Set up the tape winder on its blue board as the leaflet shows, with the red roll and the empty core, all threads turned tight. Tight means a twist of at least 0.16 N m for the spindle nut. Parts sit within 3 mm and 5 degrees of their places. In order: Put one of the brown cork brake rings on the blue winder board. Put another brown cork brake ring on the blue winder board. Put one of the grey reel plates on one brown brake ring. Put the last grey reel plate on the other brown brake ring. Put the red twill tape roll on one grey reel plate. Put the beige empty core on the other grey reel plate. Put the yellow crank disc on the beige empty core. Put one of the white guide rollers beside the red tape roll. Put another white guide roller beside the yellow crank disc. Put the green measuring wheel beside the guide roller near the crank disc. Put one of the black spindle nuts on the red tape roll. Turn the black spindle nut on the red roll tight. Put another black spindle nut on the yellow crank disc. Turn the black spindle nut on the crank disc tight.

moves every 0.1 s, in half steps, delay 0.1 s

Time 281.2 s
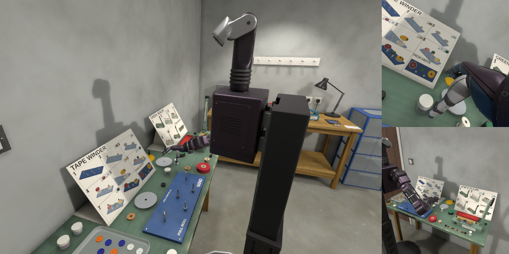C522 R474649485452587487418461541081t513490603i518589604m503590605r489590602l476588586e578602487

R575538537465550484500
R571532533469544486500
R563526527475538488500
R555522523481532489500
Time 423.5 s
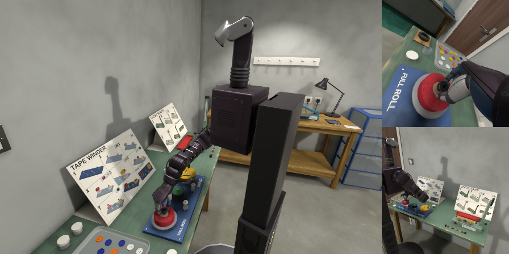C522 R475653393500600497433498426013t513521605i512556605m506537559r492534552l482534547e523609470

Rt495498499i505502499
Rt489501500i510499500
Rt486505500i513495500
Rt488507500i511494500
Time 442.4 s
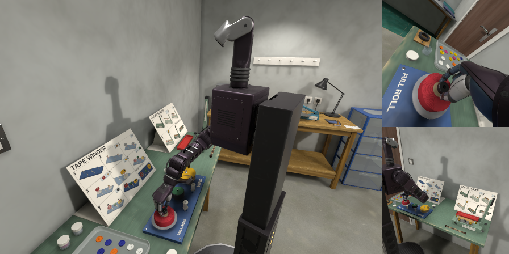C522 R476653392500600497433498426009t504524605i521553606m506537559r492534552l482534547e523609470

Rt510513496i496488496
Rt508514496i498487496
Rt503499500i497501500
Rt501496500i498504500
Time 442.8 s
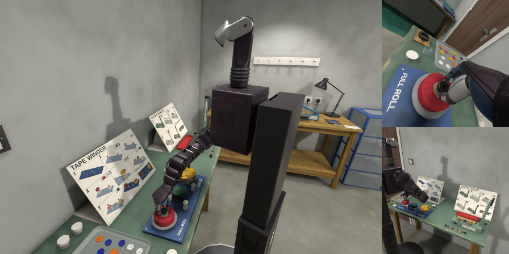C522 R475653393500600497433498426012t512522605i514555605m506537559r492534552l482534547e523609470

Ri500504500
Rt496498500i505502500
Rt490501500i511499500
Rt486505500i513495500
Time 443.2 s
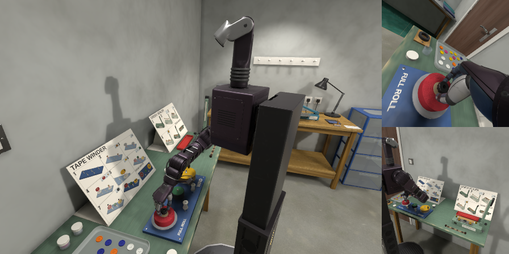C522 R476653393500600497433498426017t512518605i514559605m506537559r492534552l482534547e523609470

Rt488507499i511494499
Rt496509499i504492499
Rt505511499i497489498
Rt510513499i493487497
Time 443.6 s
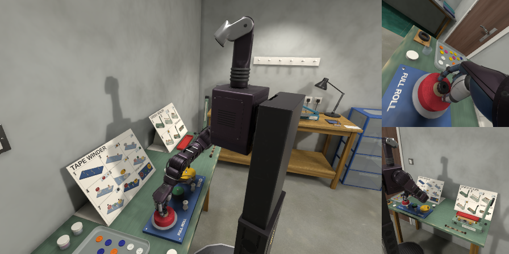C522 R476653393500600497433498426008t498524604i528553605m506537559r492534552l482534547e523609470

Rt511508500i493490497
Rt511508499
Rt511508499i494491496
Rt511509498i494490496
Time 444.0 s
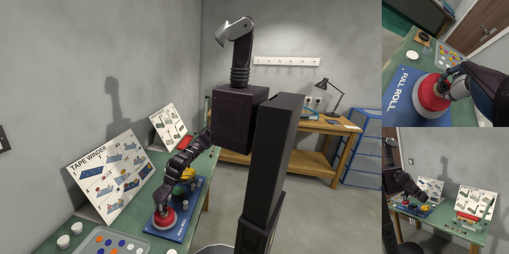C522 R476653393500600497433498426005t501526605i524551605m506537559r492534552l482534547e523609470

Rt512510497i494490495
Ri494490495
Rt511512496i494489495
Rt510513496i495488496
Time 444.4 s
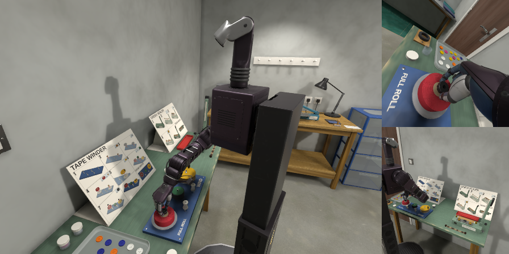C522 R476653393500600497433498426009t506523605i520554605m506537559r492534552l482534547e523609470

Rt509514496
Rt503500500i497500500
Rt502497500i499503500
Rt500495500i499504500
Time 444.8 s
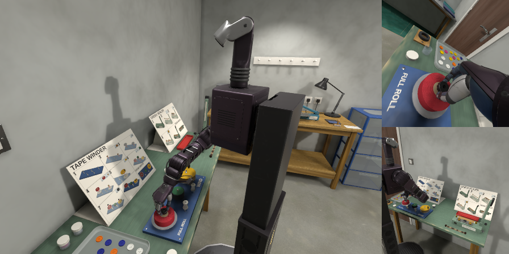C522 R476653393500600497433498426012t513522605i513556605m506537559r492534552l482534547e523609470

Rt498497499i503503499
Rt492499500i508500500
Rt487504500i513496500
Rt486507500i512494500
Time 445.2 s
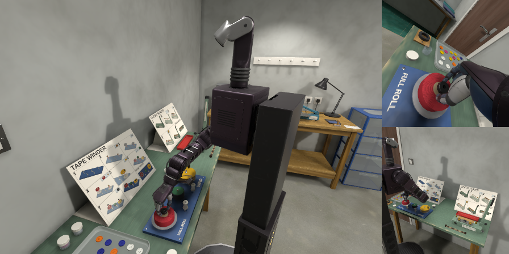C522 R476653393500600497433498426018t510518604i516559605m506537559r492534552l482534547e523609470

Rt493508500i507493500
Rt501510499i499491498
Rt509513499i494487497
Rt510513498i493487496
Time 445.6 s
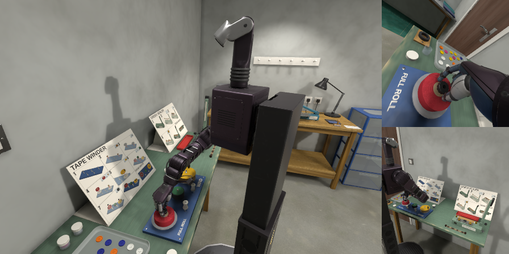C522 R476653393500600497433498426006t499526605i527552605m506537559r492534552l482534547e523609470

Rt511508499i494490497
Rt512508499
Rt512508498i493491496
Rt512509498
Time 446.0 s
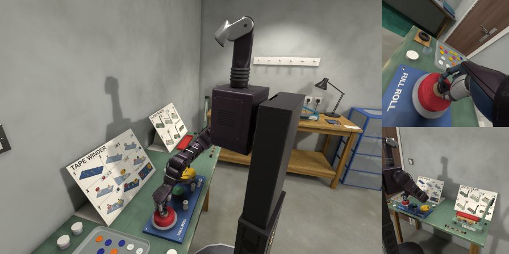C522 R476653393500600497433498426005t501526604i525551605m506537559r492534552l482534547e523609470

Rt512510497i493490496
Rt512512496i494489495
Rt511513496
Ri496487496
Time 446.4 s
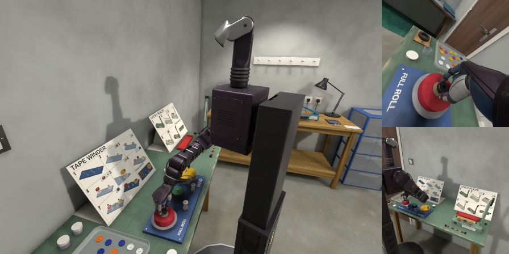C522 R475653393500600497433498426010t507523605i518554606m506537559r492534552l482534547e523609470

Rt507514496i498487496
Rt502498500i498502500
R501500498t501495500i500504500
Rt499496500i501504500
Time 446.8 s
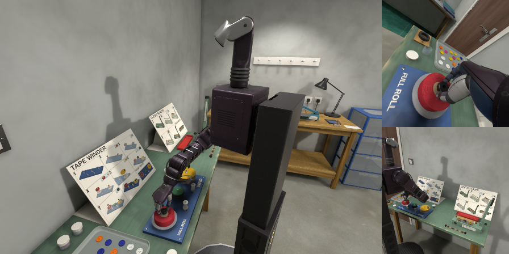C522 R476653393500600497433498426012t513522605i512556605m506537559r492534552l482534547e523609470

Rt494498500i506502500
Rt488502500i511498500
Rt485506500i513494500
Rt490508499i510493499
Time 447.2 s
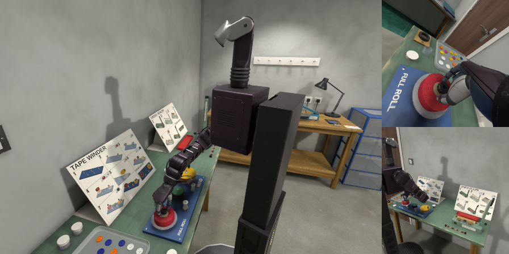C522 R476653392500600497433498426017t507518605i519559605m506537559r492534552l482534547e523609470

Rt498509499i502492499
Rt507512499i496489498
Rt510513498i492487496
Rt512509499i494490497
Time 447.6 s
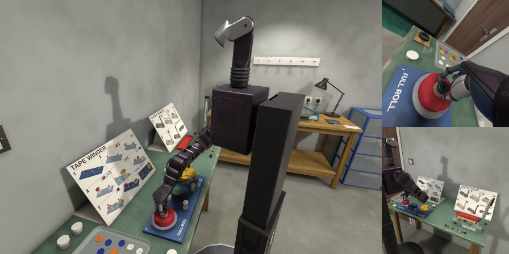C522 R476653392500600497433498426005t499526604i526550605m506537559r492534552l482534547e523609470

hold
Ri494491496
Rt511510498
Rt511510497i493490496
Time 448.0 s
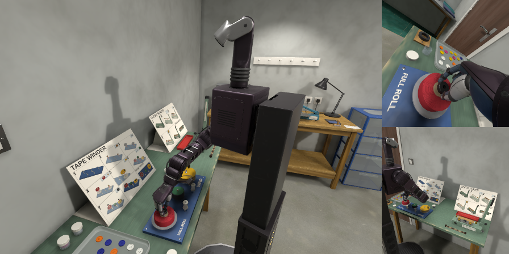C522 R476653393500600497433498426006t502525605i524551605m506537559r492534552l482534547e523609470

Rt512512496
Rt511513496i494489496
Rt510514496
Rt509514496
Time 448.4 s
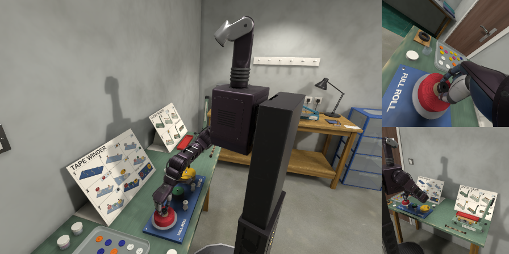C522 R476653392500600497433498426011t508522605i518554606m506537559r492534552l482534547e523609470

Rt503500499i498501499
Rt501497499i498504499
Rt500496500i499504500
Rt497498500i503503500
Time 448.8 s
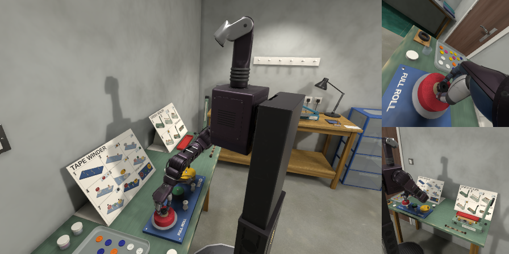C522 R476653393500600497433498426015t513520604i513557605m506537559r492534552l482534547e523609470

Rt491500500i509500500
Rt486505500i513496500
Rt487507500i512493500
Rt494508500i506492500
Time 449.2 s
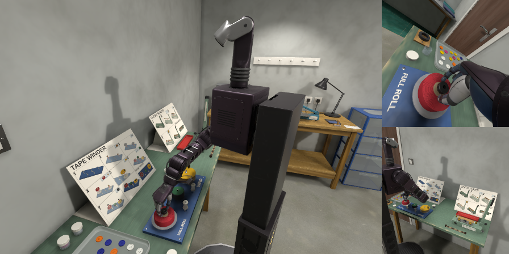C522 R476653392500600497433498426016t504519604i521558605m506537559r492534552l482534547e523609470

Rt503511499i498490498
Rt510513499i493487497
Rt512509499i493489497
Ri494490497
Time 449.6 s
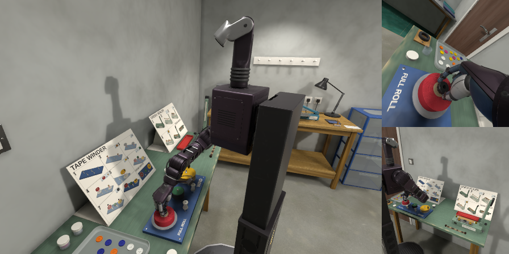C522 R476653393500600497433498426004t499527604i526550605m506537559r492534552l482534547e523609470

Rt511508498
Rt511509498i494490496
Rt512510497i493490495
Rt512511497i493490495
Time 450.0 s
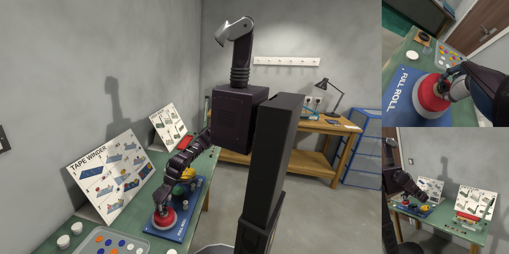C522 R475653392500600497433498426006t502525604i524551606m506537559r492534552l482534547e523609470

Rt512512496i494489495
Rt511513496i495488496
Rt510514496
Rt504500500i497500500
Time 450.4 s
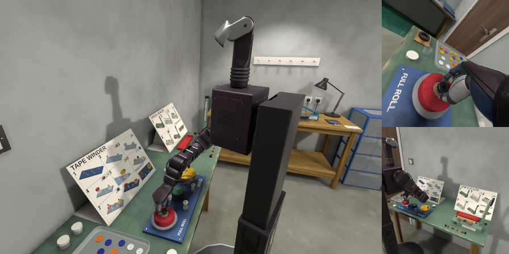C522 R476653392500600497433498426012t509522604i516555605m506537559r492534552l482534547e523609470

Rt502498500i499502500
Rt501496499i499504499
Rt499497499i502503499
Rt493499500i507501500
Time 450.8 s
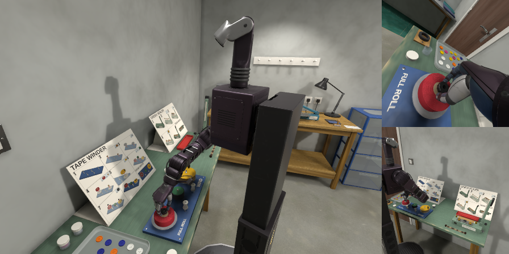C522 R476653392500600497433498426016t513519604i513558605m506537559r492534552l482534547e523609470

Rt488503500i512497500
Rt486507500i513494500
Rt491508500i508493500
Rt500510500i501491499
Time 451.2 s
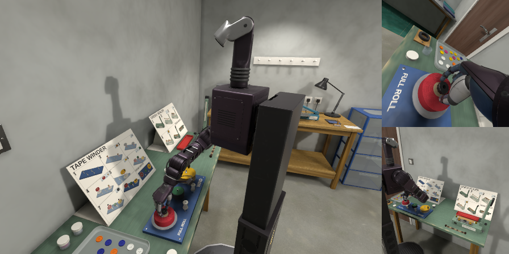C522 R476653392500600497433498426014t501520604i524557605m506537559r492534552l482534547e523609470

Rt507512499i494488497
Rt510513498i492487496
Rt511508499i494491497
Rt512508499
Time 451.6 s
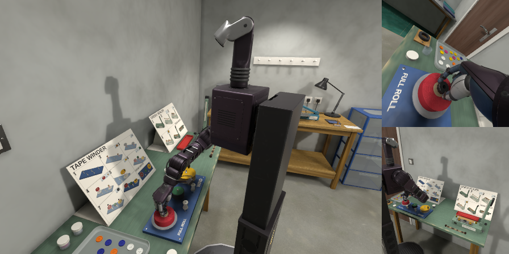C522 R476653393500600497433498426003t499528604i525550605m506537559r492534552l482534547e523609470

Ri495491496
Rt512509498i494491496
Rt512510497i494490496
Rt512511496i494489495
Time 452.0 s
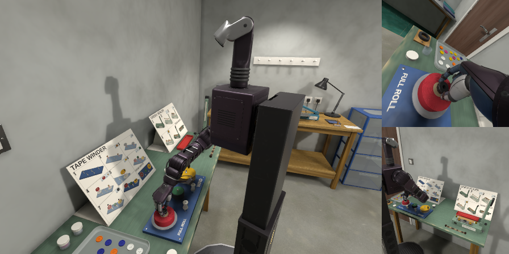C522 R476653393500600497433498426007t503525605i522552605m506537559r492534552l482534547e523609470

Rt511512496i495488496
Rt510513496i496488496
hold
Rt503499500i498501500
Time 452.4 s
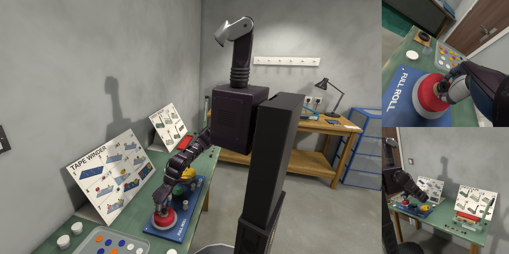C522 R475653392500600497433498426012t510522604i515555605m506537559r492534552l482534547e523609470

Rt501496500i498504500
Ri499504500
Rt496498500i504503500
Rt490501500i510499500
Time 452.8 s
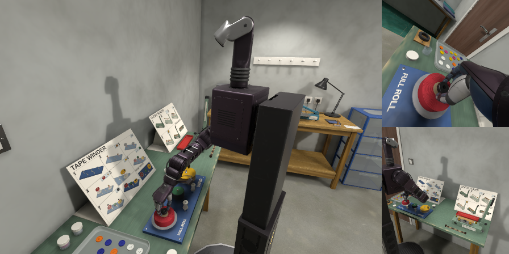C522 R476653392500600497433498426016t513519605i513558605m506537559r492534552l482534547e523609470

Rt486505500i514495500
Rt488507499i512493499
Rt496509500i504492499
Rt504511499i496489498
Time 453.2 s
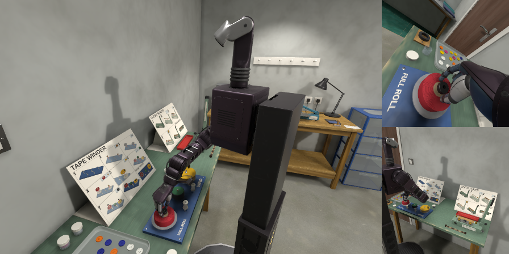C522 R476653392500600497433498426012t499522605i527555605m506537559r492534552l482534547e523609470

Rt510513499i492487497
Rt512509499
Ri494491496
Rt512508499
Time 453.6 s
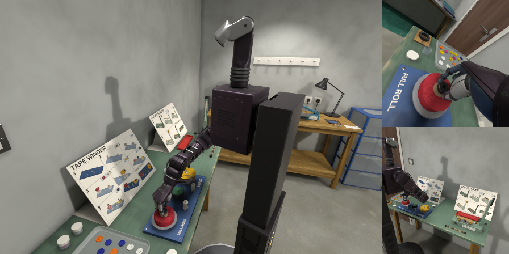C522 R476653392500600497433498426004t500527604i525550605m506537559r492534552l482534547e523609470

Rt512510498i494491496
Rt512510497i494490496
Rt512511496i494490495
Rt511512496i494489495
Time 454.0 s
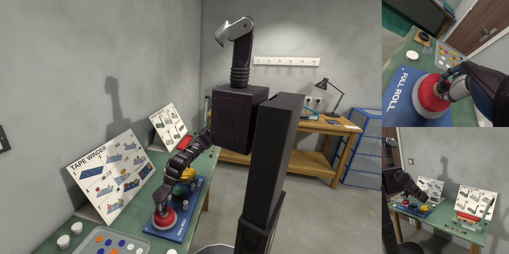C522 R476653392500600497433498426009t504524605i521553605m506537559r492534552l482534547e523609470

Rt510513496
Ri497487496
Rt503500499i498500500
Rt501497499i499503500
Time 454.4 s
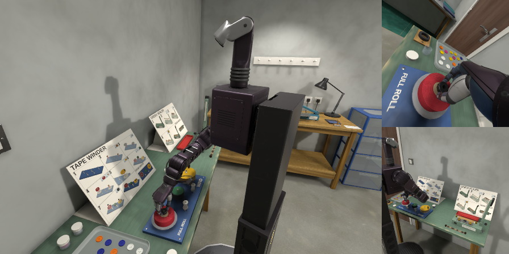C522 R475653392500600497433498426012t512522605i514555605m506537559r492534552l482534547e523609470

Rt501496500i500504500
Rt498497500i503503500
Rt492500500i508501500
Rt486504500i512497500
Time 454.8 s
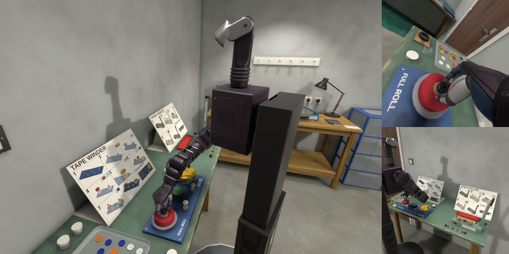C522 R476653392500600497433498426018t512518604i514559605m506537559r492534552l482534547e523609470

Rt486507500i512494500
Rt493508500i507492500
Rt502510500i500490499
Rt509513499i494487497
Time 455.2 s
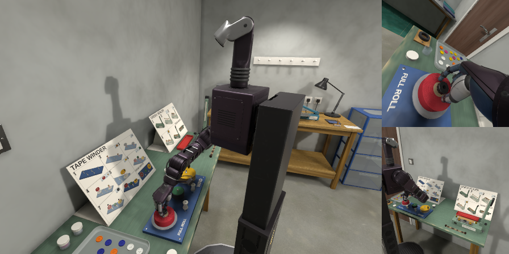C522 R476653392500600497433498426010t498523604i527554605m506537559r492534552l482534547e523609470

Rt510513498i492487496
Rt511509499i493491496
Rt511508499
R498502499t512509498
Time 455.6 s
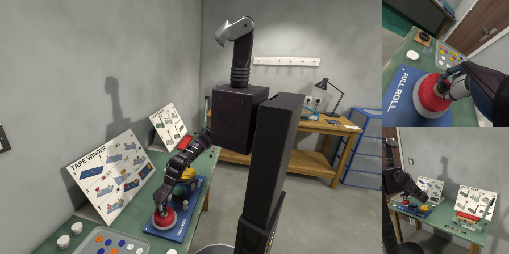C522 R476653392500600497433498426004t500527604i524550605m506537559r492534552l482534547e523609470

Rt512510497i495490496
Rt512511497i494490496
Rt511512496i493490495
Rt511513496
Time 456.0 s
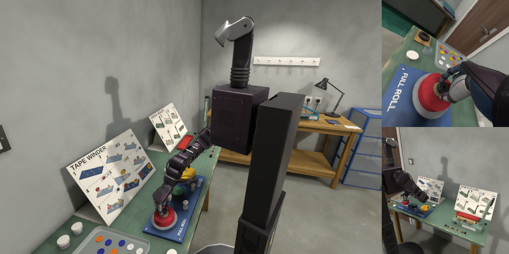C522 R476654392500600497433498426009t505523605i521553605m506537559r492534552l482534547e523609470

Ri496488496
hold
Rt502499499i498502500
Rt500496500i499504500
